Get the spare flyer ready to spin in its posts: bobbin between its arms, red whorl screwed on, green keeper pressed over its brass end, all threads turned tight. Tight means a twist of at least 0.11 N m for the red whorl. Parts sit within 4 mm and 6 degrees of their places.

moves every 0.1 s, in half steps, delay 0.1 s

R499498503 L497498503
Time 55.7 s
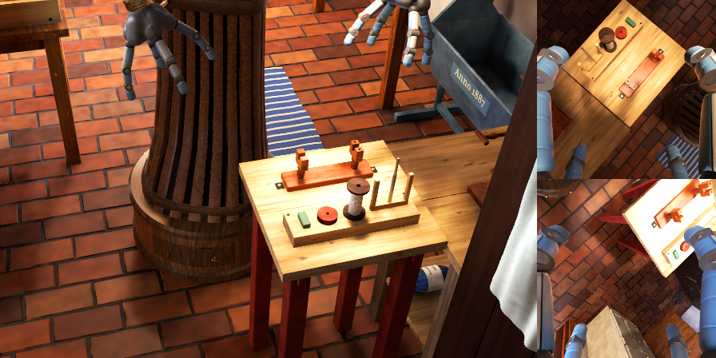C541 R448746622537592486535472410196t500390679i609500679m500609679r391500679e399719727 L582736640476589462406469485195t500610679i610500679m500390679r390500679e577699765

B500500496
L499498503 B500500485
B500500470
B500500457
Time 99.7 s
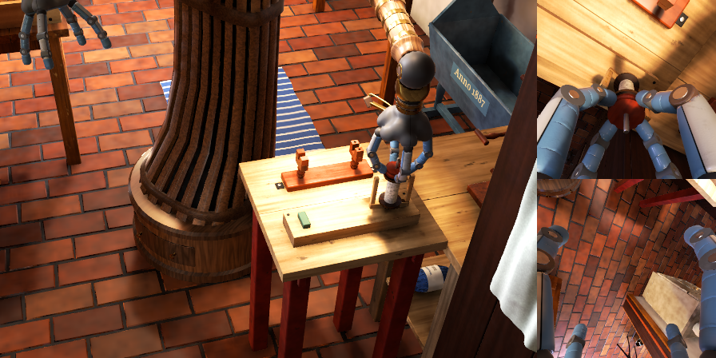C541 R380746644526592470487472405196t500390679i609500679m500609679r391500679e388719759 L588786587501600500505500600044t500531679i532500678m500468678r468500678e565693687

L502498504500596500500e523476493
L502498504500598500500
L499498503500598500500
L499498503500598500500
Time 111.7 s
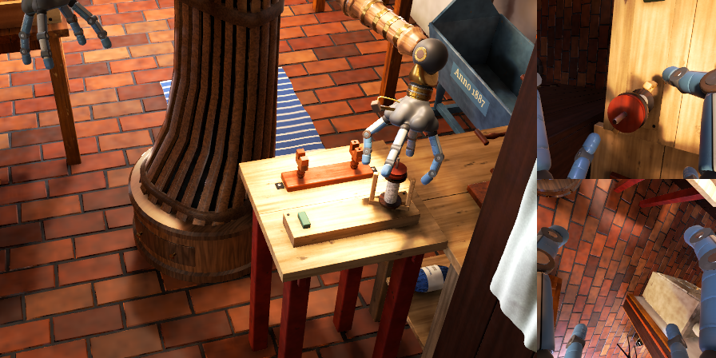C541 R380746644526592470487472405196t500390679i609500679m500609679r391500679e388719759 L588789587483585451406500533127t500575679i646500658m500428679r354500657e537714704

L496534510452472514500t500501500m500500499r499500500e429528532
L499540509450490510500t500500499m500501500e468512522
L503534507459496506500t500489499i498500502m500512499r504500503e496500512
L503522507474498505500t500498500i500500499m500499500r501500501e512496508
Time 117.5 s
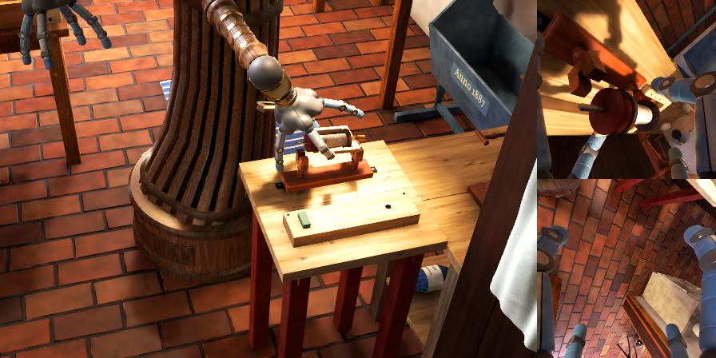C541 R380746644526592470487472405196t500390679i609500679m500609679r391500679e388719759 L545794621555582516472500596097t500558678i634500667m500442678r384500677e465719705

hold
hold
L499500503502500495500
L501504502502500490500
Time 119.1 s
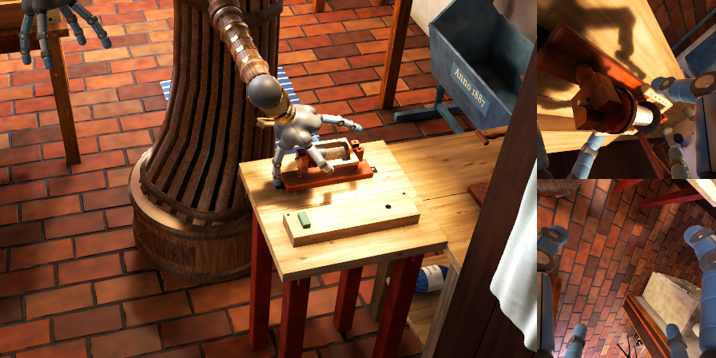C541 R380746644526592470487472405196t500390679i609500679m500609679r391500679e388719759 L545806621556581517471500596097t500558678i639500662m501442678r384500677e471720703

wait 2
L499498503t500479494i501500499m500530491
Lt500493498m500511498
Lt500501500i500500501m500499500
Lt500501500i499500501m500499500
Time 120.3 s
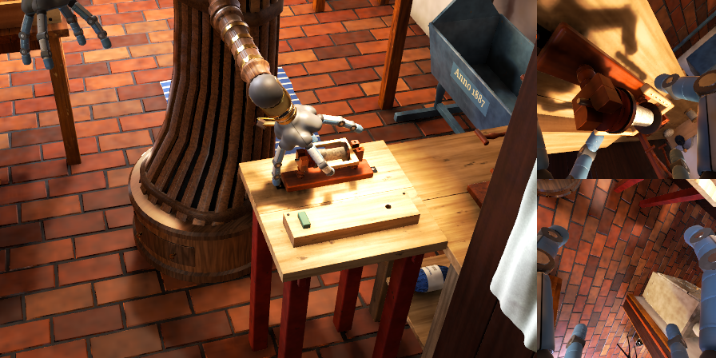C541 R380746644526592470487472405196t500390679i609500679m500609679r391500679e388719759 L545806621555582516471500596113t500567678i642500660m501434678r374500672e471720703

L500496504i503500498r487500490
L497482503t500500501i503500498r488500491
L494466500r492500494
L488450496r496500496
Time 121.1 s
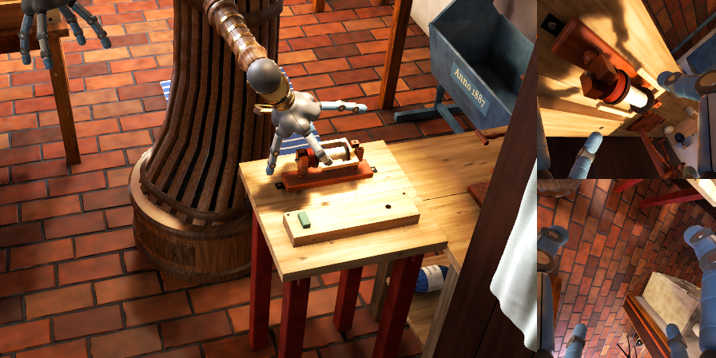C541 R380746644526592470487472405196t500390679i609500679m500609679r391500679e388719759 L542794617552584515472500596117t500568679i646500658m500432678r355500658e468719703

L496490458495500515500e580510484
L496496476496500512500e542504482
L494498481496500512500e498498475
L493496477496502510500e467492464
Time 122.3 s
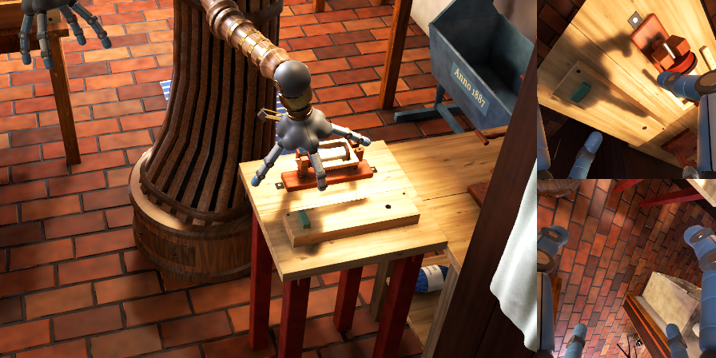C541 R380746644526592470487472405196t500390679i609500679m500609679r391500679e388719760 L535791586518598507472499596117t500568679i646500658m500432678r354500658e467709667

L489506427491500525500
L490520441491500521500
L493526468494500511500
L495524493495502504500
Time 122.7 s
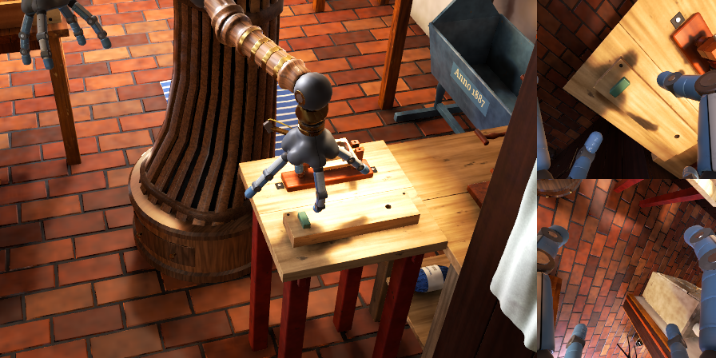C541 R380746644526592470487472405196t500390679i609500679m500609679r391500679e388719760 L533793571502600502471499596117t500568679i646500658m500432678r354500658e471703653

L495514504
hold
hold
hold
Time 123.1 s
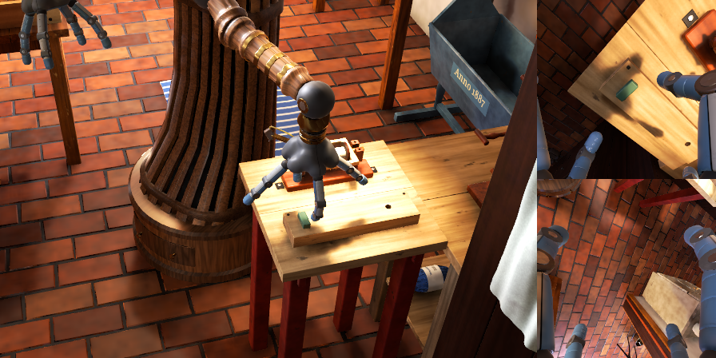C541 R380746644526592470487472405196t500390679i609500679m500609679r391500679e388719760 L532796570500600500472500596117t500568679i646500658m500432678r354500658e472703653

hold
hold
L502498504
hold
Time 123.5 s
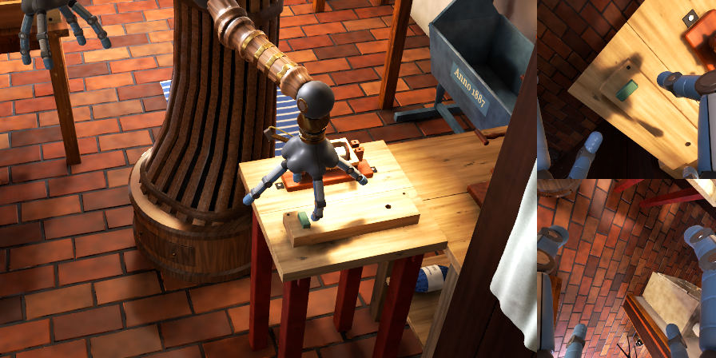C541 R380746644526592470487472405196t500390679i609500679m500609679r391500679e388719760 L532796570500600500472500596117t500568679i646500658m500432678r354500658e472703653

hold
L500502504t500499500m500501501
L500510504t500493500m500507501
L499516503t500488500m500512501e502494490
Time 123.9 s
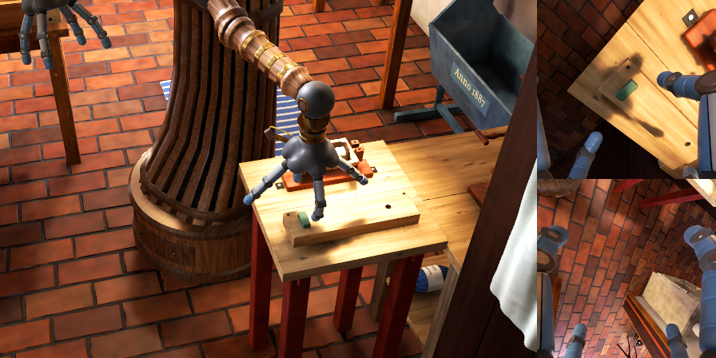C541 R380746644526592470487472405196t500390679i609500679m500609679r391500679e388719760 L533797570500600500472500596117t500568679i646500658m500432679r354500658e472703653

L499522503t500488500m500512500
L499526503t500487500m500513500
L500530504t500487500m500513500
L499528503t500497499m500505499
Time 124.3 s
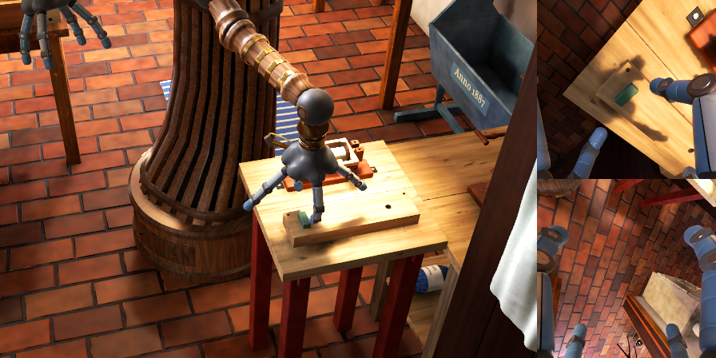C541 R380746644526592470487472405196t500390679i609500679m500609679r391500679e388719760 L533803570500600500472500596085t500552679i646500658m500447679r354500658e474703652

L499524503t500488496i497500503m500517495r504500504
L499520503t500496500i500500499m500505500r499500500
L500520504t500492498i499500501m500511497r502500502
L502518504t500503502i502500498m500497502r498500498
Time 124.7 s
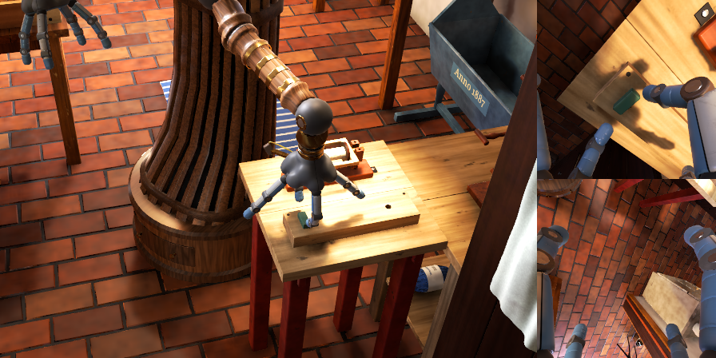C541 R380746644526592470487472405196t500390679i609500679m500609679r391500679e388719760 L532809570500600500472500596063t500542678i644500659m500459678r355500659e477703651

L499516503t500502501
L499512503m500495502r498500498
L499510503i503500498
L502508504r497500497
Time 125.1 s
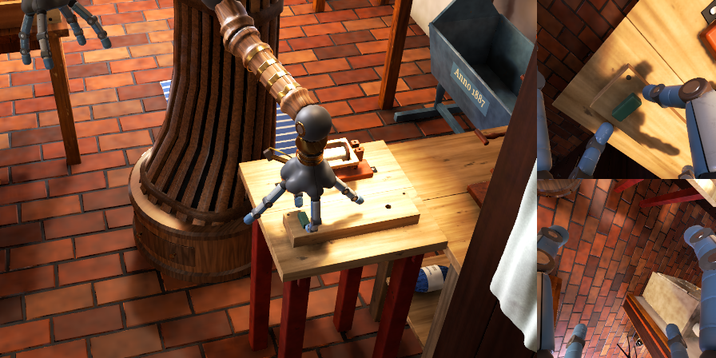C541 R380746644526592470487472405196t500390679i609500679m500609679r391500679e388719760 L532813570500600500472500596067t500544679i643500660m500457679r356500659e478703651

L501506502i502500498
L499502503
hold
hold
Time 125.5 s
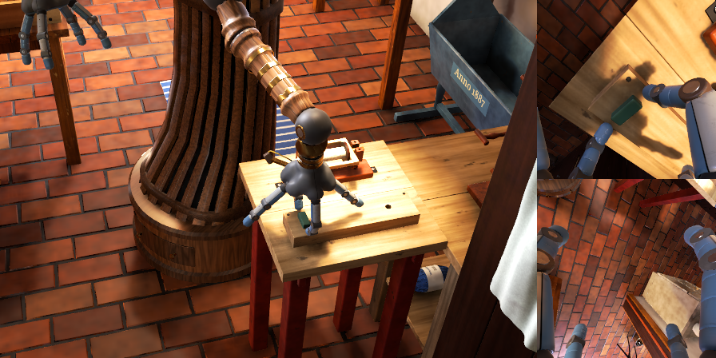C541 R380746644526592470487472405196t500390679i609500679m500609679r391500679e388719760 L533815570500600500472500596067t500544679i646500657m500457679r356500660e479703650

hold
Lt500498500m500502500r498500498
Lt500495500m500505500
hold
Lt500495500m500505500
Lt500495500m500505500
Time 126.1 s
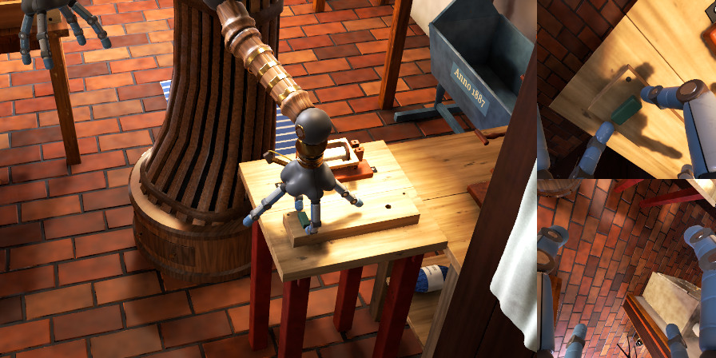C541 R380746644526592470487472405196t500390679i609500679m500609679r391500679e388719760 L533814570500600500472500596060t500540679i646500658m500460679r357500660e479703650

Lm500505500
Lt500495500m500505500
Lt500495500m500505500
Lt500495500m500505500
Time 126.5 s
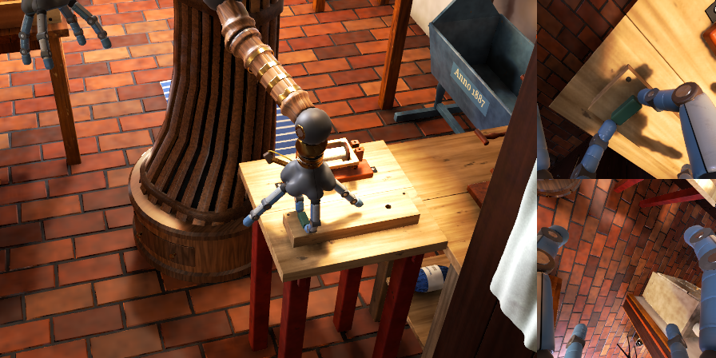C541 R380746644526592470487472405196t500390679i609500679m500609679r391500679e388719760 L533814570500600500472500596047t500533679i646500658m500466679r357500661e479703650

Lt500499500m500501500
Lt500491495i497500503m500514493r499500499
Lt500482490i493500506m500528485r502500502
L499496503t500475486i493500506m500536478r506500505
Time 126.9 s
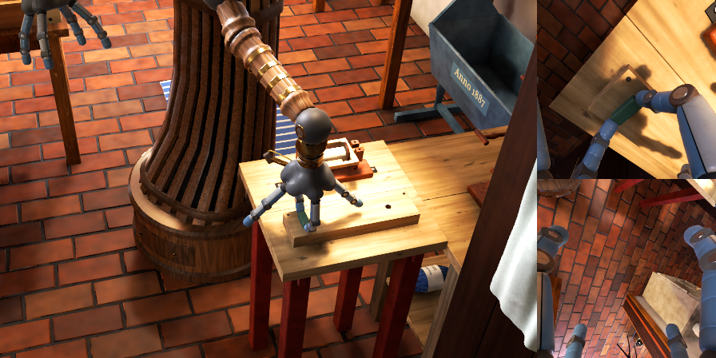C541 R380746644526592470487472405196t500390679i609500679m500609679r391500679e388719760 L533815570500600500472500596042t500531678i643500660m500469678r359500662e479703650

L499486503i492500506r508500506
L500474504i492500506r509500506
L500466506i492500506r507500505
L505460511i492500505r508500505e483498501
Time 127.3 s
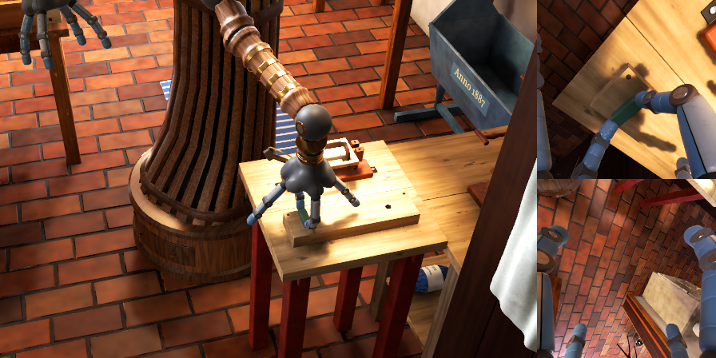C541 R380746644526592470487472405196t500390679i609500679m500609679r391500679e388719760 L533810570500600500472500596041t500530678i634500668m500469678r368500669e477703652

L510446520i492500505r508500505
L518430532i492500505
L525422544i492500505r505500503
L530422550
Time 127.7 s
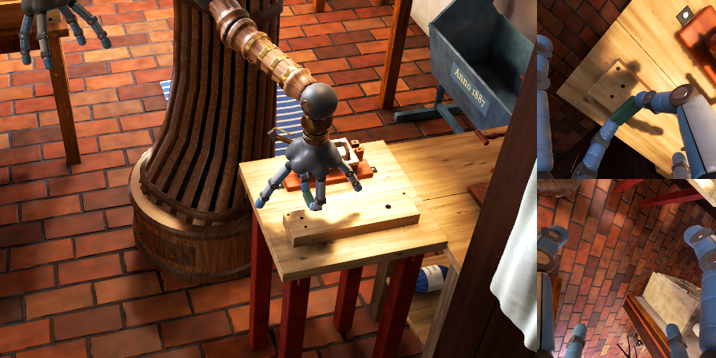C541 R380746644526592470487472405196t500390679i609500679m500609679r391500679e388719760 L536798575500600499472501596041t500530678i625500673m500469678r375500673e473705655

L539436562
L545454570e503516527
L548476578e508518529
L549492581e517520536
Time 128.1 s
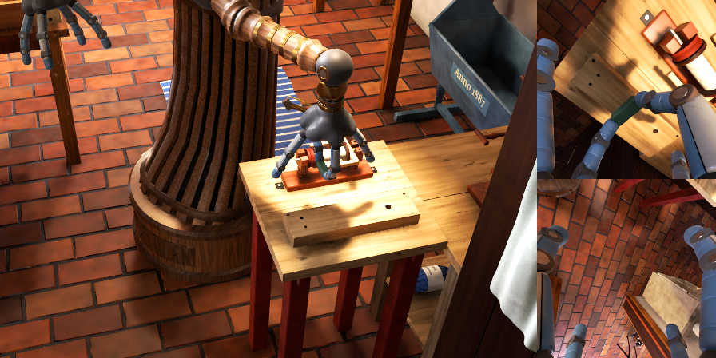C541 R380746644526592470487472405196t500390679i609500679m500609679r391500679e388719759 L545786591500600499472501596041t500530678i621500676m500469678r378500675e472710665

L552498582e521520541
L550500583e523520540
L549500581
L549498581
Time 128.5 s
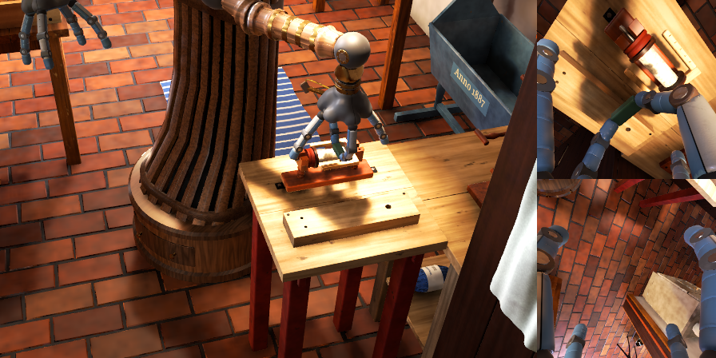C541 R380746644526592470487472405196t500390679i609500679m500609679r391500679e388719760 L555786606500600499472501596041t500530678i621500676m500469678r378500675e475714673

L549498581
L548502579e522512532
L541508567
L531518552
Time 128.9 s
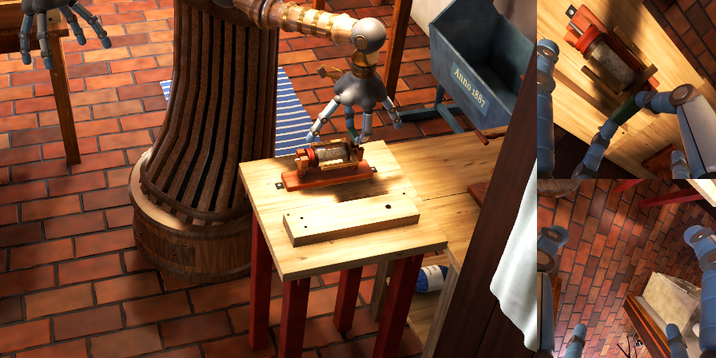C541 R380746644526592470487472405196t500390679i609500679m500609679r391500679e388719759 L567787624500600499472501596041t500530678i621500676m500469678r378500675e482718684

L518522532
L505522513
L500514504
hold
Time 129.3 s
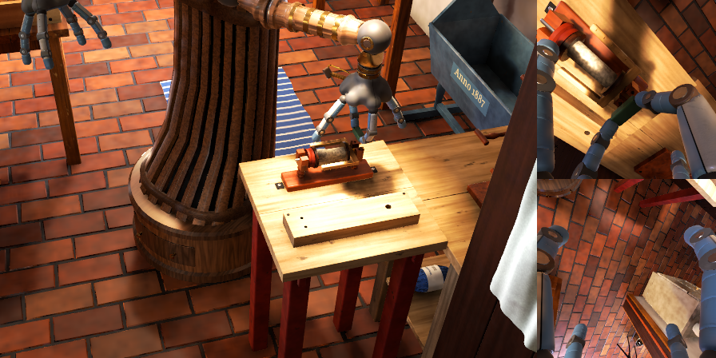C541 R380746644526592470487472405196t500390679i609500679m500609679r391500679e388719759 L570791628500600500472500596041t500530678i621500676m500469678r378500675e483719686

hold
hold
Li505500496r501500500
hold
Li505500496
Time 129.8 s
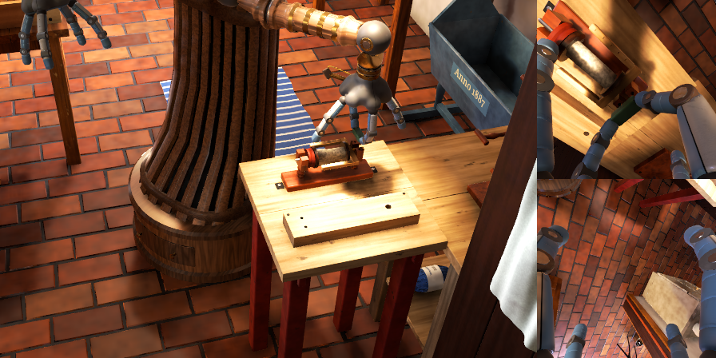C541 R380746644526592470487472405196t500390679i609500679m500609679r391500679e388719759 L570791628500600500472500596041t500530678i622500674m500469678r379500675e483719686

Li506500495
Li507500495
Li508500494
Li509500493
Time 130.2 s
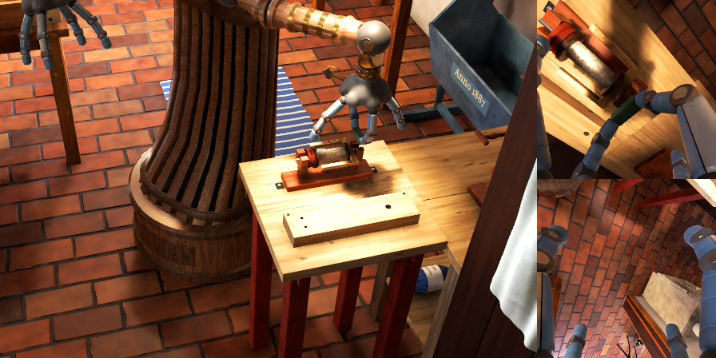C541 R380746644526592470487472405196t500390679i609500679m500609679r391500679e388719759 L570791628500600500472500596041t500530678i631500668m500469678r379500675e483719686

hold
hold
L499506503
L499512503
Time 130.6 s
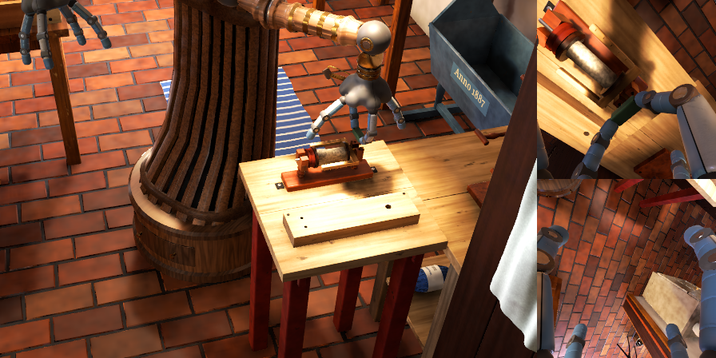C541 R380746644526592470487472405196t500390679i609500679m500609679r391500679e388719759 L569792628500600500472500596041t500530678i637500663m500469678r379500675e483719686

L501512502
L501512502
L499512503
L499510503
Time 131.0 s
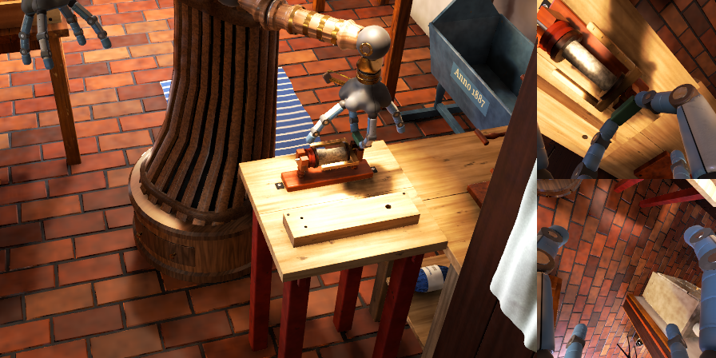C541 R380746644526592470487472405196t500390679i609500679m500609679r391500679e388719759 L570795628500600500472500596041t500530678i637500663m500469678r379500675e484719687

L499508503
L499508503
hold
hold
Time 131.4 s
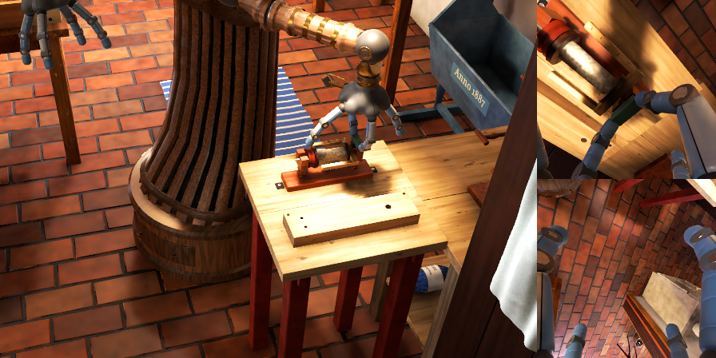C541 R380746644526592470487472405196t500390679i609500679m500609679r391500679e388719759 L569797628500600500472500596041t500530678i637500662m500469678r379500675e484719687

hold
L499504503
L499510503
L499512503
L499512503
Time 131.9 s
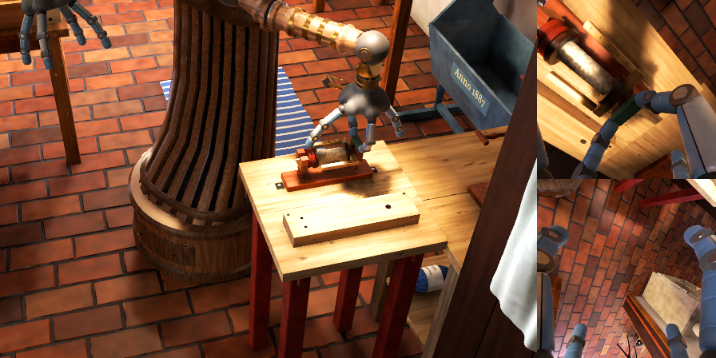C541 R380746644526592470487472405196t500390679i609500679m500609679r391500679e388719759 L570799628500600500472500596041t500530678i637500662m500469677r379500675e484719687

L499516503
L499516503
L501520502
L501524502
